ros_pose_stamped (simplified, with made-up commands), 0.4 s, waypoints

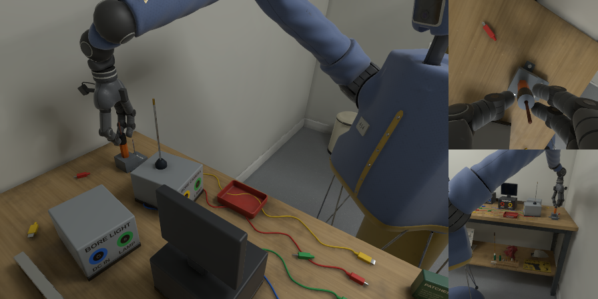R 920 -84 124, -2 -6 -100, -32 -94 7, 24, tips 0 -24 176, 15 22 178, -15 23 178. Base. Camera 715 666 552, -13 -83 -55, -99 13 3
pose: {position: {x: 0.9205, y: -0.0842, z: 0.1235}, orientation: {x: 0.986, y: -0.163, z: -0.006, w: 0.032}}
gripper: {position: 0.0241}
thumb: {thumb_x: 0.0000, thumb_y: -0.0240, thumb_z: 0.1760}
index: {index_x: 0.0152, index_y: 0.0223, index_z: 0.1778}
middle: {middle_x: -0.0152, middle_y: 0.0229, middle_z: 0.1779}
base: {forward: 0.0000, left: 0.0000, turn_left: 0.000}

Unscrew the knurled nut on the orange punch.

pose: {position: {x: 0.9214, y: -0.0861, z: 0.1235}, orientation: {x: 0.815, y: -0.579, z: -0.019, w: 0.027}}
gripper: {position: 0.0243}
thumb: {thumb_x: 0.0000, thumb_y: -0.0241, thumb_z: 0.1760}
index: {index_x: 0.0152, index_y: 0.0225, index_z: 0.1778}
middle: {middle_x: -0.0152, middle_y: 0.0232, middle_z: 0.1779}
